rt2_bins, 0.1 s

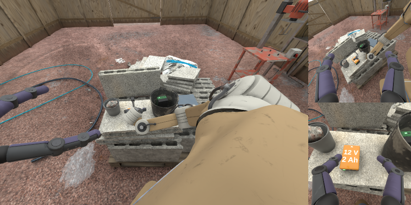R 494 -392 754, 54 -52 -66, -69 -72 0, 90, tips 0 -53 146, 0 53 147. L 294 -69 1182, 19 -91 -38, -96 -9 -26, 126, tips 0 75 146, 0 -74 147. Camera 74 -64 1353, 44 -55 -71, -78 -63 0

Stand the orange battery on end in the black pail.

0 129 137 117 125 125 127 72 128 128 128 128 128 128 128 128 128 128 128 128 0 128 128 128 128 128 128
